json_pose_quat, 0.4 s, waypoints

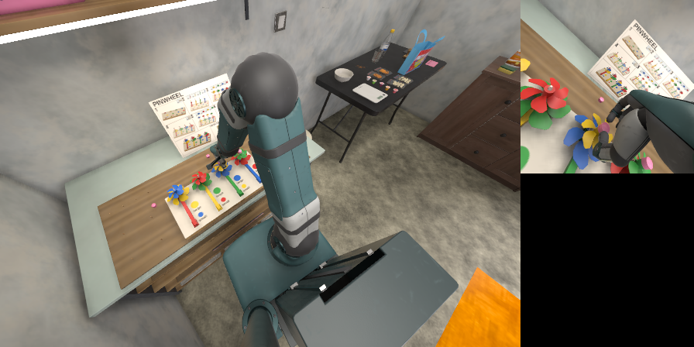R 518 60 100, 0 0 -100, 100 9 0, 12, tips 17 28 106, 18 65 108, 6 45 65. Base. Camera 1 138 751, 48 -27 -84, -49 -87 0
{"arm": {"position": [0.518, 0.060, 0.100], "rotation": [0.001, -0.673, -0.740, -0.001], "gripper": 0.012, "thumb": [0.017, 0.028, 0.106], "index": [0.018, 0.065, 0.108], "middle": [0.006, 0.045, 0.065]}, "base": [0.000, 0.000, 0.000]}

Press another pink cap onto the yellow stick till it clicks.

{"arm": {"position": [0.555, 0.065, 0.114], "rotation": [0.000, -0.670, -0.742, -0.001], "gripper": 0.011, "thumb": [0.017, 0.029, 0.107], "index": [0.017, 0.066, 0.108], "middle": [0.006, 0.043, 0.073]}}
